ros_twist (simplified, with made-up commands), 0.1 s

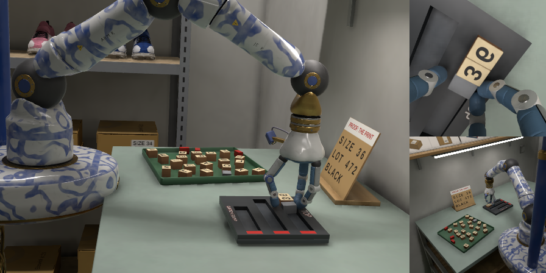R 599 -166 36, -1 1 -100, 100 0 -1, 25, tips 0 -45 147, 7 4 147, -8 4 147. Base. Camera 259 -1115 372, 14 97 -21, 99 -14 5

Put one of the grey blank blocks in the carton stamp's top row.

twist: {linear: {x: 0.000, y: 0.000, z: 0.000}, angular: {x: 0.00, y: 0.00, z: 0.00}}
gripper: {position: 0.028}
thumb: {thumb_x: 0.000, thumb_y: 0.043, thumb_z: 0.005}
index: {index_x: 0.000, index_y: 0.000, index_z: 0.000}
middle: {middle_x: 0.000, middle_y: 0.000, middle_z: 0.000}
cmd_vel: {linear: {x: 0.000, y: 0.000}, angular: {z: 0.00}}
